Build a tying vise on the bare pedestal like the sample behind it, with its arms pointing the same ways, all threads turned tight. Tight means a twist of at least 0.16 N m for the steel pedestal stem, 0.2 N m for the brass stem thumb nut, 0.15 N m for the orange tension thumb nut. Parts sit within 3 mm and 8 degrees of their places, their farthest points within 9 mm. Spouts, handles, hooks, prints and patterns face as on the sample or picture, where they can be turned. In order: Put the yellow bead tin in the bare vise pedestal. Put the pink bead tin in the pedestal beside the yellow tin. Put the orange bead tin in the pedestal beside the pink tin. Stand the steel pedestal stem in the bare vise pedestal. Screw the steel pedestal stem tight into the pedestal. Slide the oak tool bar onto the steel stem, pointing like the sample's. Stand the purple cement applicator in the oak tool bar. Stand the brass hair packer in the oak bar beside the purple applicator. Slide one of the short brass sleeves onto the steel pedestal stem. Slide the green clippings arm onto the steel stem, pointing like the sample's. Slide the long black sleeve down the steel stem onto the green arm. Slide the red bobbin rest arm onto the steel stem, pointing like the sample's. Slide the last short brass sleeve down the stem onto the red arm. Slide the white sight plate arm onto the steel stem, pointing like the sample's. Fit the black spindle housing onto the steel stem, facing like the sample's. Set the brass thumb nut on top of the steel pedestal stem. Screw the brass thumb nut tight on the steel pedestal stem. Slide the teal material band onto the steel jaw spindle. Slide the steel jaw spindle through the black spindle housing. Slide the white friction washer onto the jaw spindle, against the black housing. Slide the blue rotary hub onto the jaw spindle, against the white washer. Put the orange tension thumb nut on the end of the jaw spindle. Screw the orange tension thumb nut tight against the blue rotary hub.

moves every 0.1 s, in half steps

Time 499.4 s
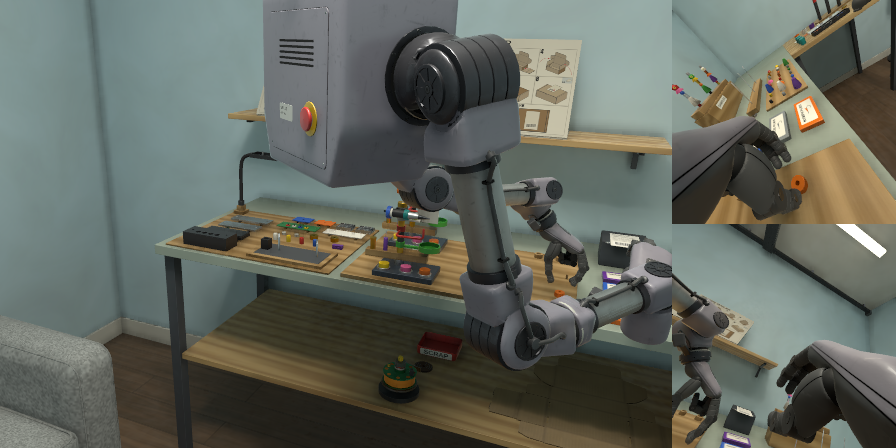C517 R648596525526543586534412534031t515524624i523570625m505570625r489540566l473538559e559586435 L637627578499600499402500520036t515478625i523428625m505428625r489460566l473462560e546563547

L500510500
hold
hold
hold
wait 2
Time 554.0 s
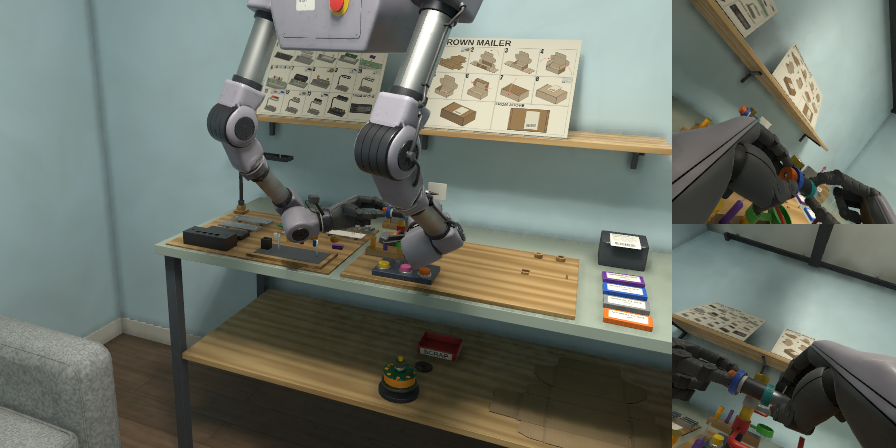C517 R548596603502544590521412542012t515534624i522561625m505560625r488543556l472541551e521536503 L529596613593501462463525410015t516468624i522438625m505438626r488457555l472460551e440538584

hold
Rt502518494i500491497m500489495
Rt503529488i499485495m500484492r500500501
Rt503530486i499484494m500483491
Rt504531486i499484494m500482491 Lt499480493
Rt503528489i499485495m500484492r500500499
Rt502521492i499489496m500486494
Rt503525490i499487495m500485493 Lt499485495i500507498m500506497
Rt503528488i499485494m500483492 L500498502t499495498i500503499m500502499
Rt504531486i499484494m500482491 L500498502496502501500t500501500i500499500m500499500
L500498500474502510500
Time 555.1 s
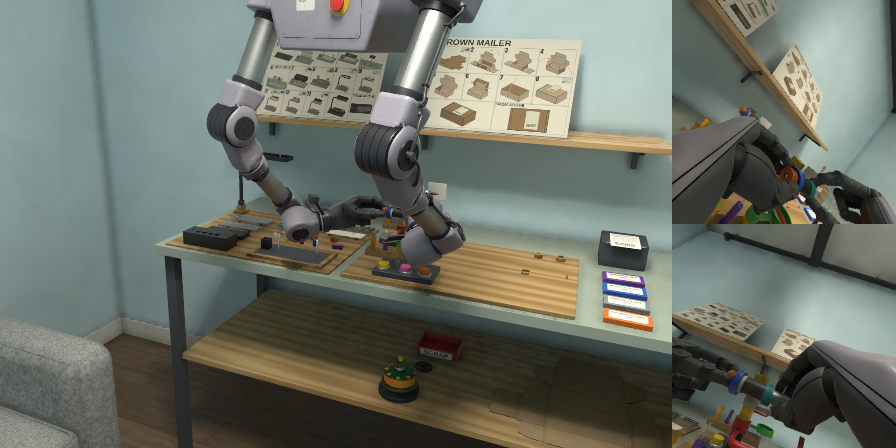C517 R548596603502544590521412542011t514534624i522560625m505560625r488543555l472541551e521536503 L529596613592501462463524410017t516470624i522437625m505438626r488457555l472460550e439538584

L500498500452502521500i500499500m500499500
L500500498440500526500t500499500i500499500m500499500
Rt503524491i499487496m500485493 L500498498437500527500t500502500i500497500m500497500
Rt503524490i499487495 L500498498440500526500t500505499i501495500m500494499r500501503l500501502
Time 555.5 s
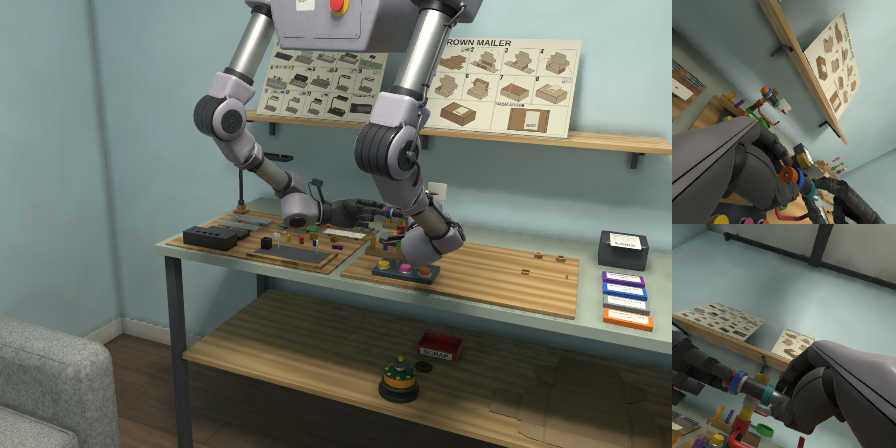C517 R548596603502544590521412542011t515534624i522560625m505560625r488543555l472541551e521536503 L529596613592501460461482410021t515471625i522435625m505436626r488457555l472460550e433533576

Rt503523491i499488496m500486493 L500498502441498528500t500504500i501494500m500495500r500501505l500501504
Rt503526489i499486495m500484492 L502500502444498526500i500497500m500498500r500501506l500501505
Rt503523491i499488496m500486493 L502498502441498528500i500500501r500501506l500501505
Rt502521492 L500500502435498529500i500501500r500501505l500501504
